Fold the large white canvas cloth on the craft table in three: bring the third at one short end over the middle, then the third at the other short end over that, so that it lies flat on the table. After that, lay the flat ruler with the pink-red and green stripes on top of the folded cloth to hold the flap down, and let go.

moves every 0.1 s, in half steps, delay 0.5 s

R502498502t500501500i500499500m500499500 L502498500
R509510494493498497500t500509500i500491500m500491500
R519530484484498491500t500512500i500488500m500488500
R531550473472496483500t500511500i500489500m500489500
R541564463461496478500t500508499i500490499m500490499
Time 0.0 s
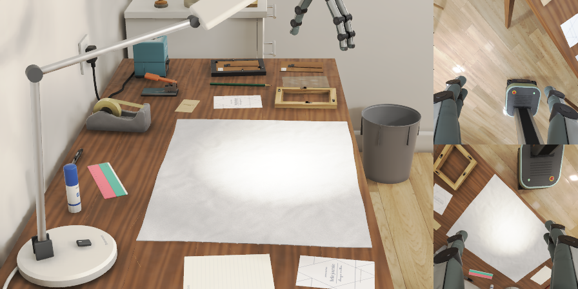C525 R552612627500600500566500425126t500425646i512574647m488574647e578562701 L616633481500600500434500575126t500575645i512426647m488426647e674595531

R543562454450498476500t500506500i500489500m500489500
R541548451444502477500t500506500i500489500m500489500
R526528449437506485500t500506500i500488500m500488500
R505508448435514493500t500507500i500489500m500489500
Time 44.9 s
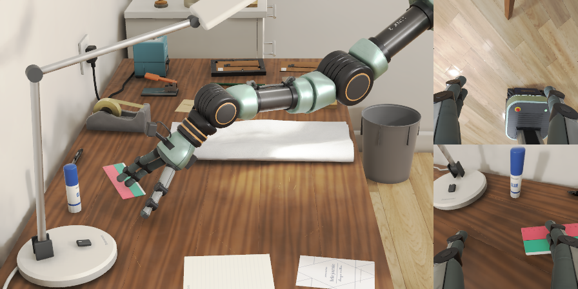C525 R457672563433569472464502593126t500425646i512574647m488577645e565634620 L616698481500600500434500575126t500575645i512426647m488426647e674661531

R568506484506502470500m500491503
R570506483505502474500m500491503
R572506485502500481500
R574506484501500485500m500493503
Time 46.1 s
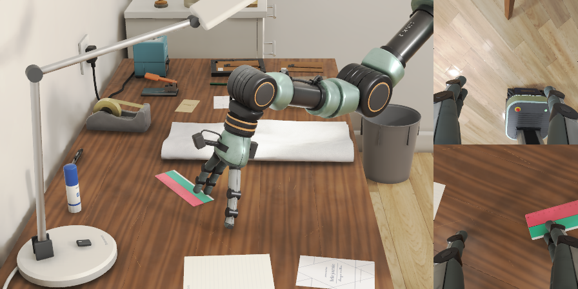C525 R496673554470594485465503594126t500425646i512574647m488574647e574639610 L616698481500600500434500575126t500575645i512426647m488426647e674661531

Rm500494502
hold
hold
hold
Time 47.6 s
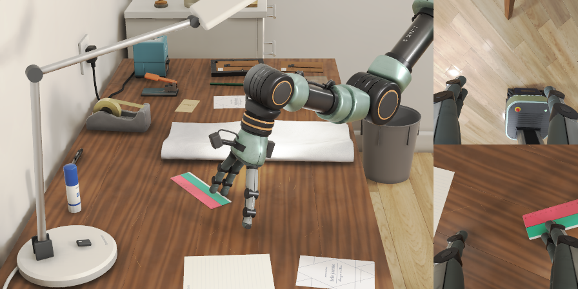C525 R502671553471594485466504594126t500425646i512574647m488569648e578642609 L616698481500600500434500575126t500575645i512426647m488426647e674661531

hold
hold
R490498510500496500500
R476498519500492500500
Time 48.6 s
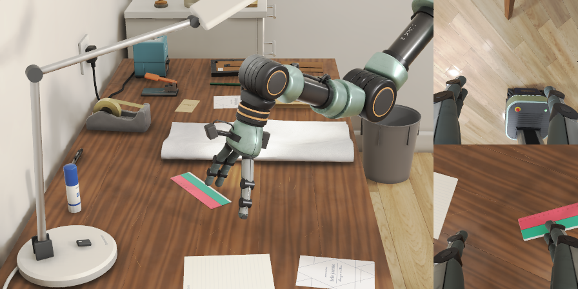C525 R500668554471594484463505593126t500425646i512574647m488574647e575640611 L616698481500600500434500575126t500575645i512426647m488426647e674661531

hold
hold
R502504500
R502516500
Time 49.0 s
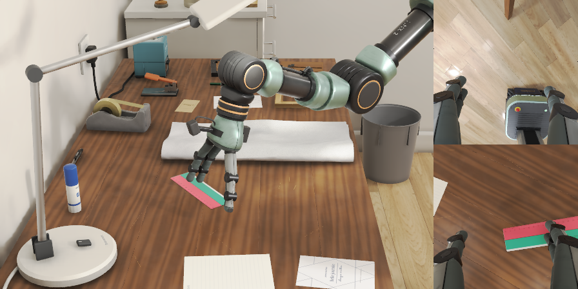C525 R492668560474595481455505589126t500425646i512574647m488574646e569637616 L616698481500600500434500575126t500575645i512426647m488426647e674661531

R502520500
R502512502
R502504502
R502502502
R509502504
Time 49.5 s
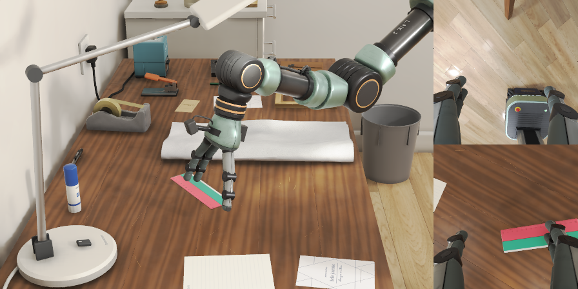C525 R491668561473595481455505589126t500425646i512574647m488574646e569637616 L616698481500600500434500575126t500575645i512426647m488426647e674661531

R519504510
R528504517
R533504520
R528504517500500500500
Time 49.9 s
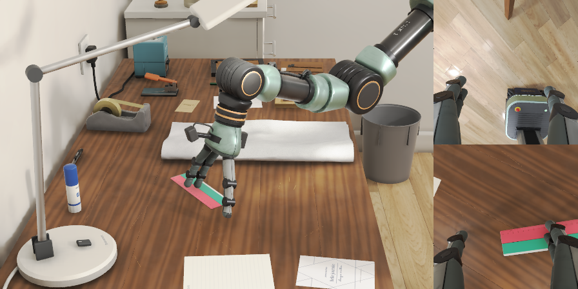C525 R491671561473595481455505589126t500425646i512574647m488574646e570638616 L616698481500600500434500575126t500575645i512426647m488426647e674661531

R516502507m500498501
R507502503m500497501
hold
Rm500496502
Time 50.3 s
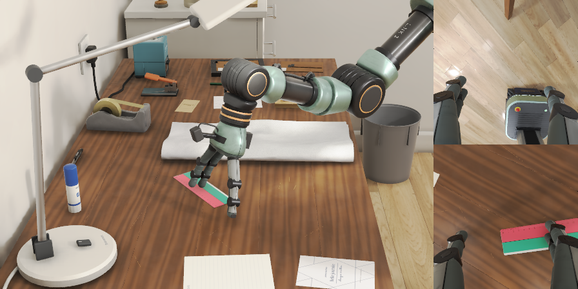C525 R494672562473594481454504589126t500425646i512574647m488575646e572641618 L616698481500600500434500575126t500575645i512426647m488426647e674661531

R501490504502494498500m500496502
R500470508506482499500
R495462513510466500500t500508500i500492500m500490500
R494476520516450499500t500512500i500488500m500489500
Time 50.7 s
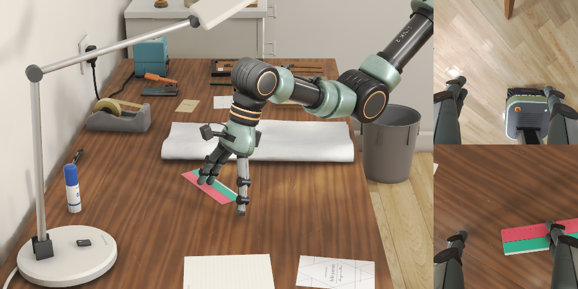C525 R498672564472594482454504589126t500425646i512574647m488576646e574645620 L616698481500600500434500575126t500575645i512426647m488426647e674661531

R490490522520440500500t500511500i500489500m500490499
R490494522520438500500t500509499i500490499m500490499
R492496522520438498500t500507500i500489500m500490500
R493496524518438496500t500506500i500489500m500489500
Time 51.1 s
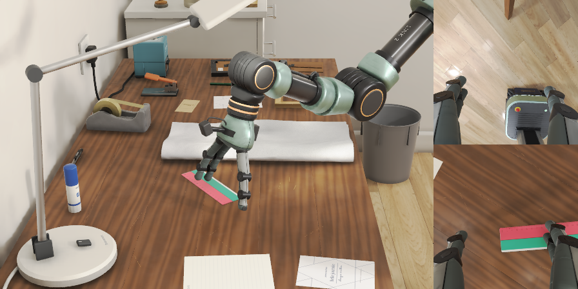C525 R498669566475595483446501584126t500425646i512574647m488572647e572643620 L616698481500600500434500575126t500575645i512426647m488426647e674661531

R493498524518436496500t500506500i500488500m500488500
R491496524516434497500t500507500i500488497m500489497
R493498524513436495500t500508499i500488492m500489491
R493496524513436493500t500508500i500493494m500494495
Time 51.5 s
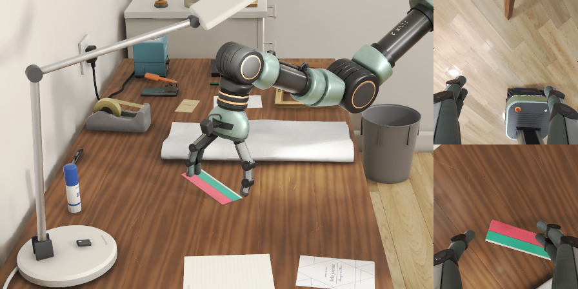C525 R496667570482598487415491553101t500439646i512558647m488558647e568638620 L616698481500600500434500575126t500575645i512426647m488426647e674661531

R493498524513436493500t500508497i500496493m500495493
R492502522510436492500t500509493i500498495m500497495
R494510520509442492500t500509490m500498496
R497518513505456495500t500508499i500495498m500495498
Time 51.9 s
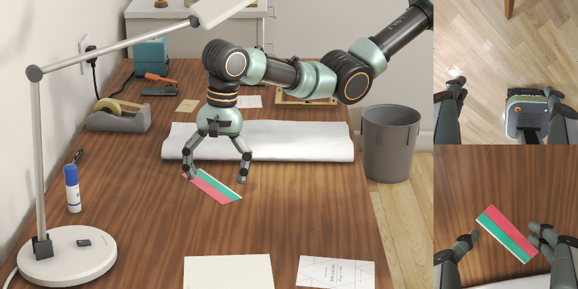C525 R494667575490599493401491507079t500447646i512543645m488543645e564633620 L616698481500600500434500575126t500575645i512426647m488426647e674661531

R499518506503474497500t500499502i500500499m500500499
R502508502t500501497i500501500m500501500
Rt500505498i500497499m500497499
Rt500500497i500501500m500501500
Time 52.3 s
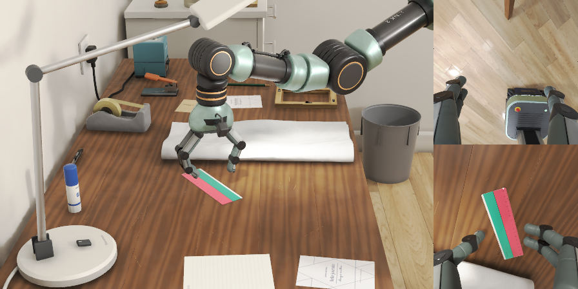C525 R492668580498600498408498460060t500458641i512536637m488536637e561627620 L616698481500600500434500575126t500575645i512426647m488426647e674661531

Rt500499497
Ri500502501
R502500502
R502510500
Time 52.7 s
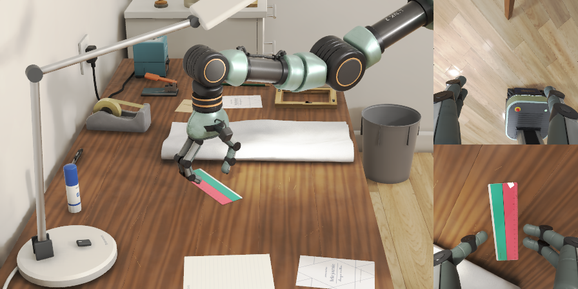C525 R491671581501600501416501446055t500463638i512535636m488535636e560625619 L616698481500600500434500575126t500575645i512426647m488426647e674661531

R504520499498500502500
R504524499t500500501
R504520501
R502512502
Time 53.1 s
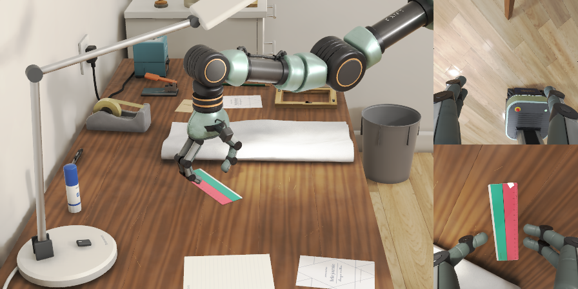C525 R491671581500600501416501446055t500463635i512536636m488535635e560625619 L616698481500600500434500575126t500575645i512426647m488426647e674661531

R502506500t500502497i500498497m500499498
R502508500t500504499i500498500m500498500
Rt500507498i500495499m500495499
R502506502t500510498i500493499m500493498
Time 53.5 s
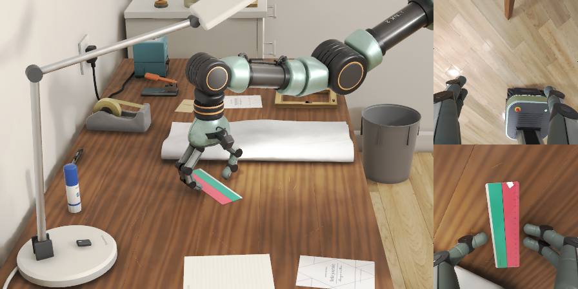C525 R492676581500600500416500446055t500463635i512536636m488535635e561627619 L616698481500600500434500575126t500575645i512426647m488426647e674661531

R502508502t500511497i500492498m500491498
Rm500494498
Rt500505498i500496499m500495498
Rt500509495i500490494m500489494
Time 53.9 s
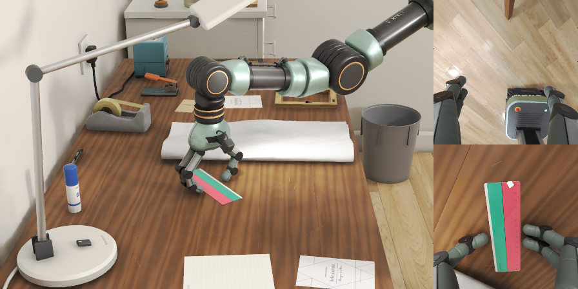C525 R492677581499600500416499446052t500465633i512534635m488534635e561627619 L616698481500600500434500575126t500575645i512426647m488426647e674661531

Rt500511493
Rt500511494i500490495
Rm500490496
R505502503
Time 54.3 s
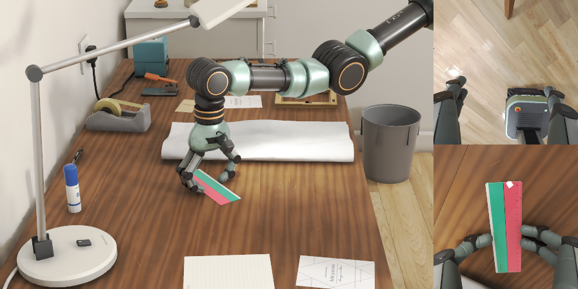C525 R491677581499600500416499446041t500472632i512530633m488530633e561628619 L616698481500600500434500575126t500575645i512426647m488426647e674661531

R503504503
hold
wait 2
R503484503498500500500
R503462503493500504500
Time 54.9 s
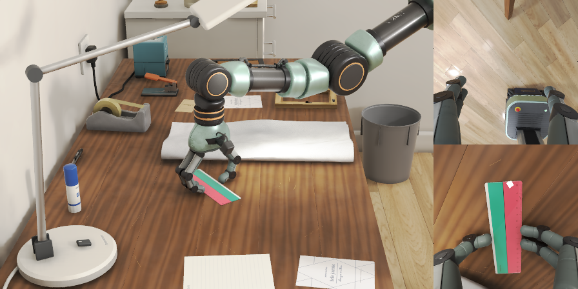C525 R492678581499600500416499446041t500471630i512529631m488529631e561628619 L616698481500600500434500575126t500575645i512426647m488426647e674661531

R501440506485498507500
R505432513482496512500
R515444534481488514500
R530462555483476514500
R540478575488466513500
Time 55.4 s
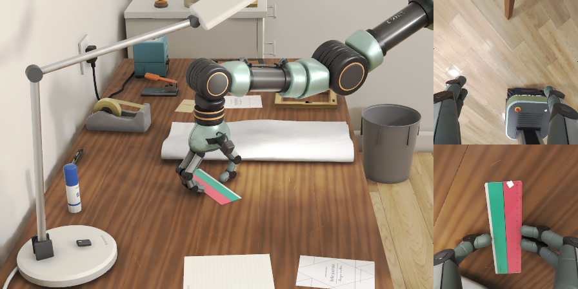C525 R492677581499600499416499446041t500470630i512529631m488529631e561628620 L616698481500600500434500575126t500575645i512426647m488426647e674661531

R545486587494460511500
R547492588502458510500
R550494590506456509500
R552494589511454504500
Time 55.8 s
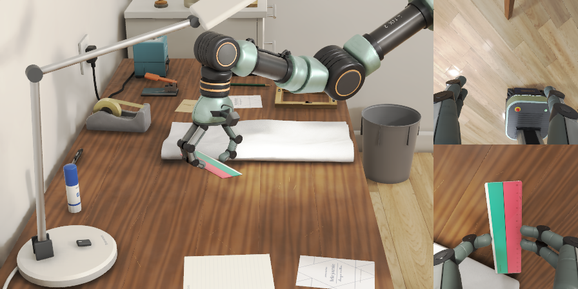C525 R492665584491599487419485443041t500471630i512529631m488529631e562635629 L616698481500600500434500575126t500575645i512426647m488426647e674661531

R549494586516456499500
R549494588520456496500
R549496586521458493500
R542514573519462492500
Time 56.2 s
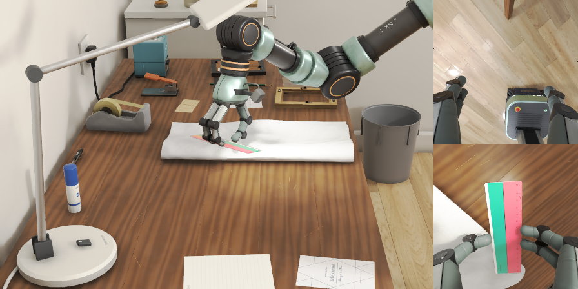C525 R501662601487597479439476424041t500471630i512529631m488529631e565642655 L616698481500600500434500575126t500575645i512426647m488426647e674661531

R532538553517470492500
R519552531513480493500
R506552511511492494500
R502542502507496496500t500512494i500491497
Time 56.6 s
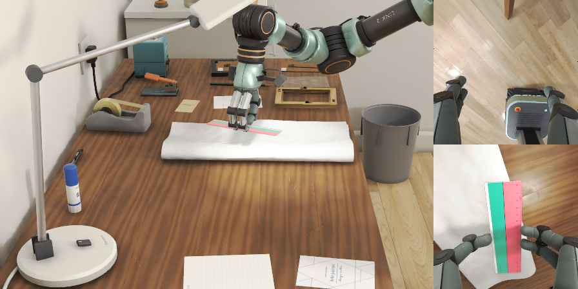C525 R512661619491599486468484407041t500471630i512529631m488529631e568635680 L616698481500600500434500575126t500575645i512426647m488426647e674661531

R503528497503498497500
R504512501t500511495i500490496 L502498500
hold
R502498500500500502500
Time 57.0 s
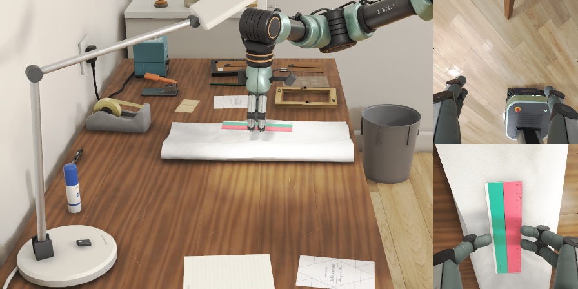C525 R519668631498600497490497401041t500471630i512529631m488529631e571630691 L616698481500600500434500575126t500575645i512426647m488426647e674661531

hold
hold
hold
hold
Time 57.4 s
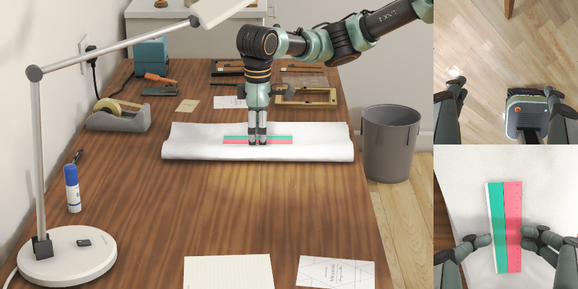C525 R519675632501600501491501400041t500471630i512529631m488529631e572636687 L616698481500600500434500575126t500575645i512426647m488426647e674661531

R502496500
R500496500
hold
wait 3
Rt500506498i500495499m500495499
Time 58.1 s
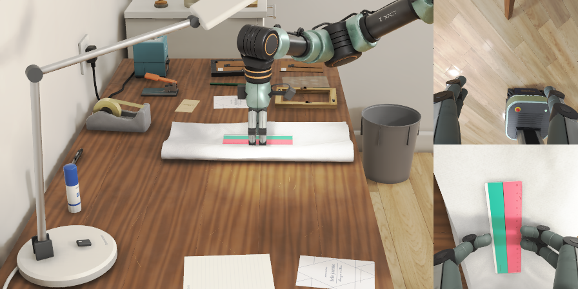C525 R519675631500600501491501400041t500470630i512529631m488529631e572636686 L616698481500600500434500575126t500575645i512426647m488426647e674661531

Rt500498501i500502502m500502502
Rt500494502i500505502m500505502
Rt500493502i500506502m500506502
Rt500495501i500504501m500504501
R504486499t500498501
R504462499499500504500
R506436501500500510500t500498504i500506508m500506508
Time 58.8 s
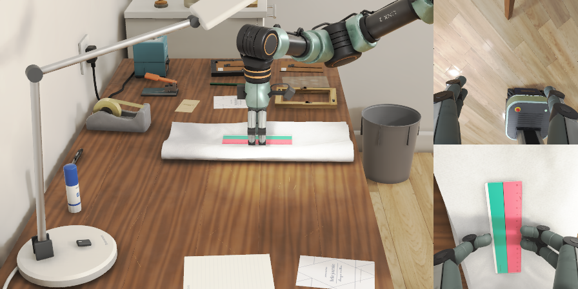C525 R518675631500600501491501400042t500470630i512529632m488529632e572636686 L616698481500600500434500575126t500575645i512426647m488426647e674661531

R514414499499500515500t500487513i500510512m500510512
R522404495495500513500t500483512i500515511m500515511
R523408491490500500500t500487507i500512506m500512506
R519424494487502486500
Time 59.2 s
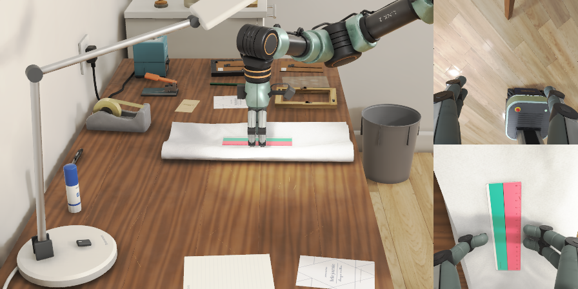C525 R519674631500600501491501400053t500464632i512534634m488534634e572636686 L616698481500600500434500575126t500575645i512426647m488426647e674661531

R513448501485502477500
R511466512486502470500t500499500i500501500m500501500
R511478514485502468500t500499500
R511484514486502470500
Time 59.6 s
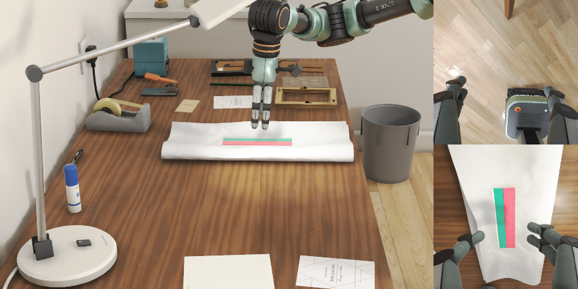C525 R521658631491600499491498400075t500453644i512546645m488546645e569623694 L616698481500600500434500575126t500575645i512426647m488426647e674661531

R510484510487500476500
R508484509490500484500
hold
hold
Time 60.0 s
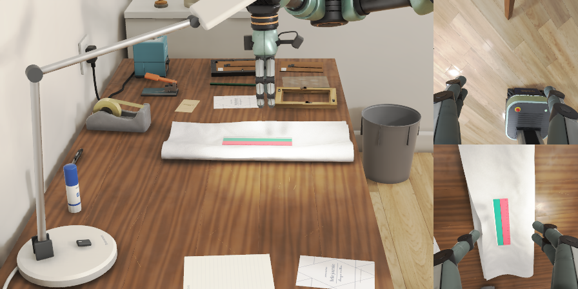C525 R524646631506599489489490401089t500447646i512553647m488553647e567614696 L616698481500600500434500575126t500575645i512426647m488426647e674661531

hold
hold
hold
R504498501
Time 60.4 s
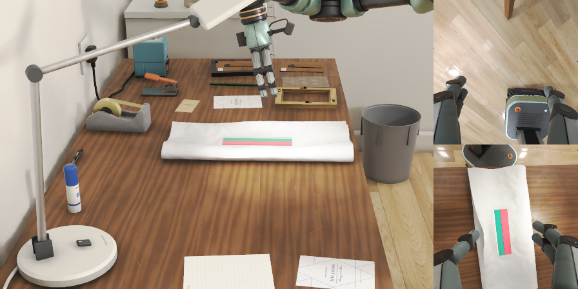C525 R526643632523595480486483402089t500446646i512553647m488553647e566611697 L616698481500600500434500575126t500575645i512426647m488426647e674661531

hold
R504498501
hold
hold
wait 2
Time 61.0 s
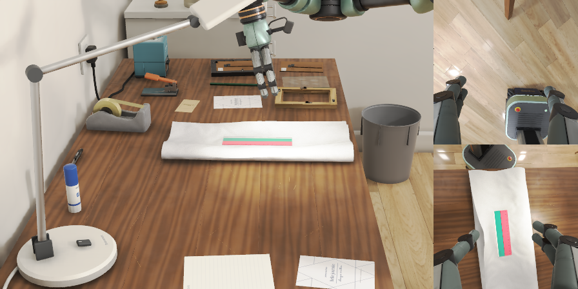C525 R526642633524595480486483403089t500446646i512553647m488553647e566611697 L616698481500600500434500575126t500575645i512426647m488426647e674661531

hold
hold
hold
hold
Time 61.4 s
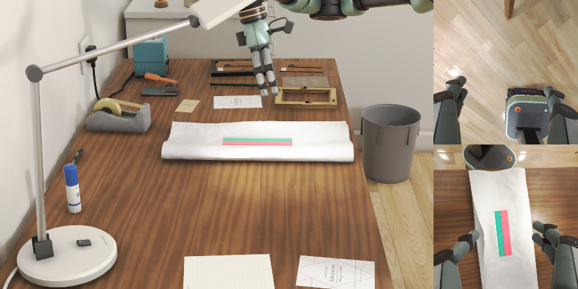C525 R526642633524595480486483403089t500446646i512553647m488553647e567611697 L616698481500600500434500575126t500575645i512426647m488426647e674661531

hold
hold
hold
hold
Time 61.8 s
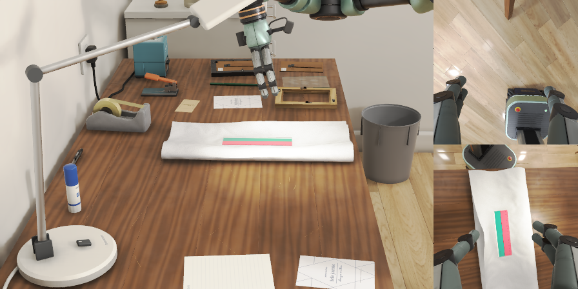C525 R526642633524595480486483403089t500446646i512553647m488553647e567611697 L616698481500600500434500575126t500575645i512426647m488426647e674661531

done
